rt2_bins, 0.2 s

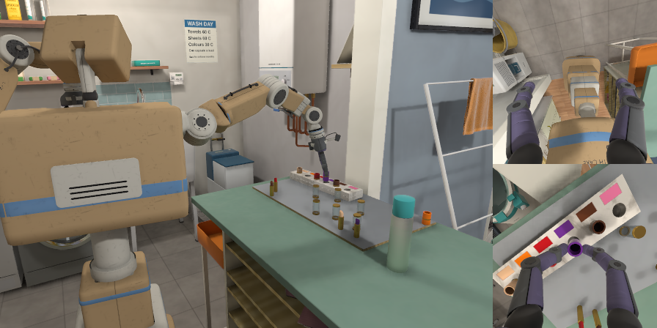R 157 -818 87, -12 -22 -97, -90 44 1, 18, tips 0 -17 146, 0 18 146. L 405 69 285, 0 0 -100, 0 -100 0, 126, tips 0 75 146, 0 -74 147. Base. Camera -961 -63 501, 90 -34 -27, -36 -93 -2

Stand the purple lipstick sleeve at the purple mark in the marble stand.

0 128 127 128 128 128 128 247 128 128 128 128 128 128 128 128 128 128 128 128 0 128 128 128 128 128 128 128 128 128
